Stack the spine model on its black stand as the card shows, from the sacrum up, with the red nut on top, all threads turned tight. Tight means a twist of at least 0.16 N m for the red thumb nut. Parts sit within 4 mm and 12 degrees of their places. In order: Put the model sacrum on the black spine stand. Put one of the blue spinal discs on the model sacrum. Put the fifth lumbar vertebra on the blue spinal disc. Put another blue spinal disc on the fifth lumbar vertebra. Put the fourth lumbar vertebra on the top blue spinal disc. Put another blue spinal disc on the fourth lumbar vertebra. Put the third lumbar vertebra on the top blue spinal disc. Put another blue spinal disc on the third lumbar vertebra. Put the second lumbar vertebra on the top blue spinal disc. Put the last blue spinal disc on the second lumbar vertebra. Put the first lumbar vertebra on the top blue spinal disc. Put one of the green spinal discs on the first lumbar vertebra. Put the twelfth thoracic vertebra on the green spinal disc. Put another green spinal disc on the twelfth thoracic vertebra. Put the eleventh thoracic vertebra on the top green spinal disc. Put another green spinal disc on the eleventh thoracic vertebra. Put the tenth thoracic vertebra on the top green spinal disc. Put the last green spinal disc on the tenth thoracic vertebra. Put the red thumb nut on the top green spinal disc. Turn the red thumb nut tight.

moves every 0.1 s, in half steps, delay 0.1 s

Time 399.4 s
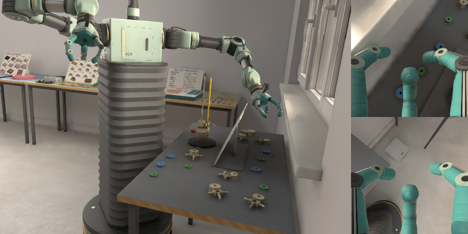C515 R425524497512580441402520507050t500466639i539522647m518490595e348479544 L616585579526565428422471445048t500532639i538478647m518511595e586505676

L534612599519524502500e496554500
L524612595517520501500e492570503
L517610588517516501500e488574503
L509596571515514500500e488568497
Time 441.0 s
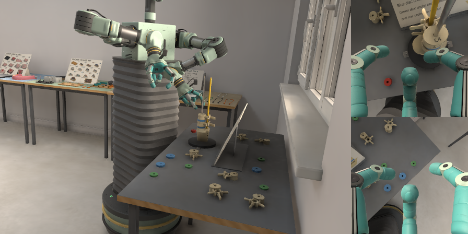C515 R487554547519580443402519494050t500466639i539522647m518490595e408489568 L536588638560577478489481402051t500534639i539477647m518511595e558508654

R506652501498518499500 L634422557503498508500e643444655
R504650500496516498500 L633418550503498508500e627448672
R502652501496516498500 L633416546502496505500e606452678
R503652503494514498500 L633414546502496505500
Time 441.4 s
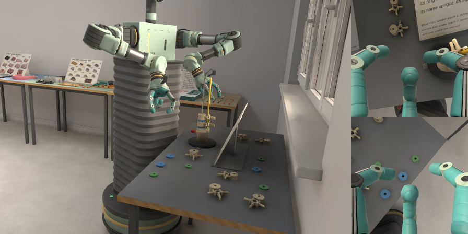C515 R489580546513580441402519504050t500466639i539522647m518490595e417503566 L559575647555581481491483402051t500534639i539477647m518511595e582498678

R502650505494512498500 L633412546501496503500
R501644507494510499500 L629408549499496502500
R499632506494510499500 L623404553
R499606506 L616400560498496499500
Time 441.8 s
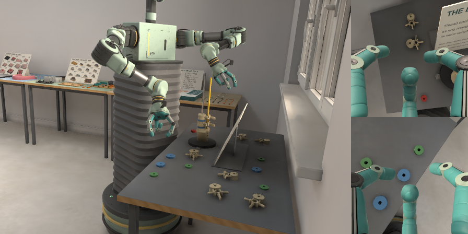C515 R489605547508578438403520511050t500466639i539522647m518490595e426519567 L581561655554582482494483402051t500534639i539477647m518511595e594490709

R498580504496506498500 L605396569498498499500
R498550504 L594394580496498498500
R497532501 L584392588497500497500
R497516501 L571394598497500497500
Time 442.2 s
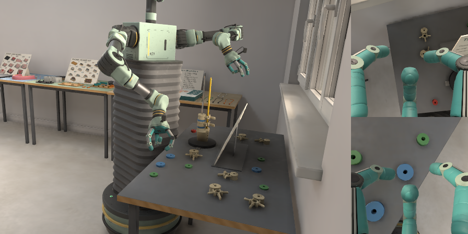C515 R489619547507577436403520514050t500466639i539522647m518490595e431530570 L599544666555582481495481402051t500534639i539477647m518511595e596485737

L559398601497502497500
L541416592
L528434573
L514460543
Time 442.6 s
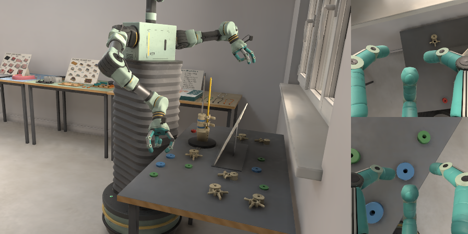C515 R489621547507576436403520514050t500466639i539522647m518490595e432531571 L609528682556580479494479402051t500534639i539477647m518511595e590486761

hold
hold
hold
hold
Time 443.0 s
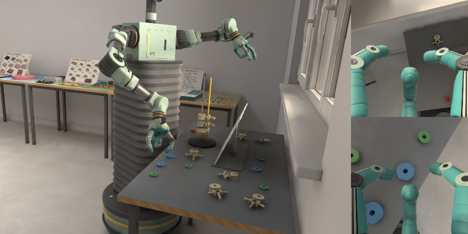C515 R489621547507576436403520514050t500466639i539522647m518490595e432531571 L610525686556580480494480402051t500534639i539477647m518511595e588487767

hold
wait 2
L494496499
hold
hold
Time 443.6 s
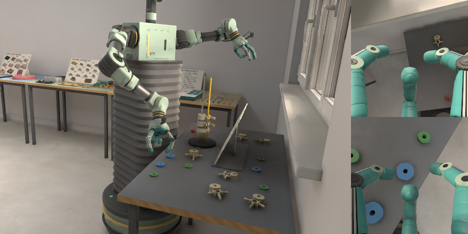C515 R489621547507576436403520514050t500466639i539522647m518490595e432531571 L610525686556580480494480402051t500534639i539477647m518511595e588487767

hold
hold
R503516499t500500499
R505536493
R508556492
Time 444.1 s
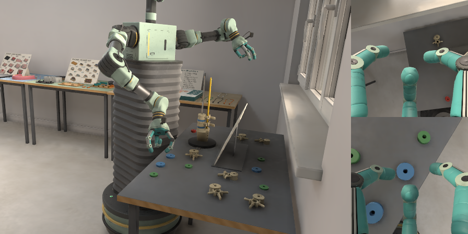C515 R489621547507576436403520514050t500467639i539522647m518490595e432531571 L610525686556580480494480402051t500534639i539477647m518511595e588486766

R507558490501500498500t500500499
R505550493t500501499
R501536494
R500524500t500501499 L496496500
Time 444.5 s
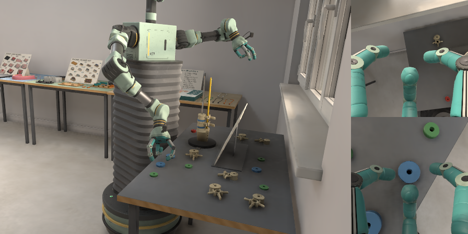C515 R491630545507577436403521514050t500467637i539522647m518490595e435537574 L610525686556580480494480402051t500534639i539477647m518511595e588486766

R498516499
hold
hold
Rt500500499
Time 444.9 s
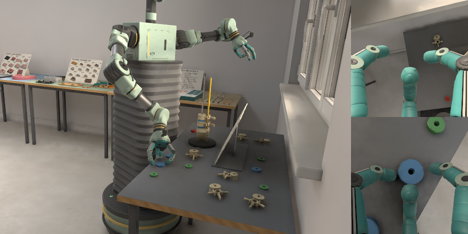C515 R491634545507577436403521514049t500468636i539522647m518490595e437539575 L610525686556580480494480402051t500534639i539477647m518511595e588486766

Rt500499499
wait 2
Rt500503500i496498501
Rt500508498i496498500
Ri495497500
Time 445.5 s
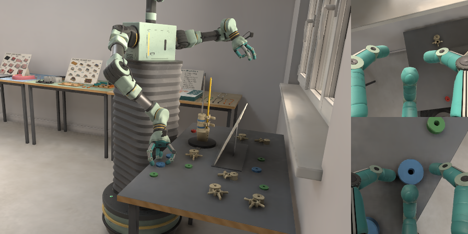C515 R491634545507577436403521514048t500468635i538522647m518490595e437540575 L610525686556580480494480402051t500534639i539477647m518511595e588486766

R497500501i495497500
Rt500503499i495497500
Rt500504499i496497500
Ri495497500m500499500
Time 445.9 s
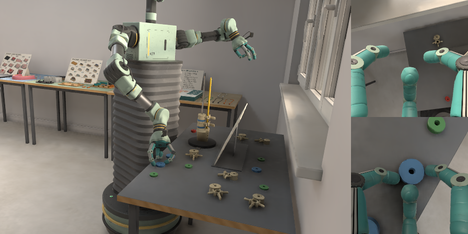C515 R491634545507577436403521514039t500475633i532518647m518490595e437540575 L610525686556580480494480402051t500534639i539477647m518511595e588486766

hold
Rt500502500
hold
Ri495499499
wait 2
R497496501t500501500
R497492501
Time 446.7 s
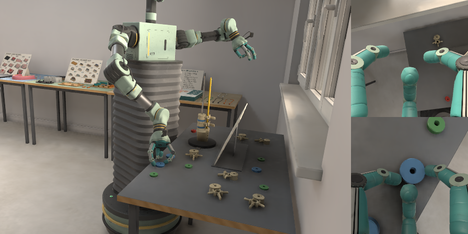C515 R491634545507576436403521514037t500477633i532518648m518489595e437540575 L610525686556580480494480402051t500534639i539477647m518511595e588486766

R497486501
R498478499
R498470499i498497500
R498462499
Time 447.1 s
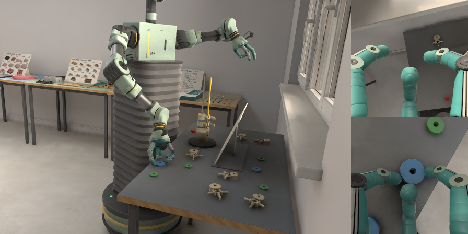C515 R491633545507577436403521514037t500477633i530519647m518489595e436539574 L610525686556580480494480402051t500534639i539477647m518511595e588486766

R502452505
R506440511
R516426529500496500500
R529412545500494500500e511456485
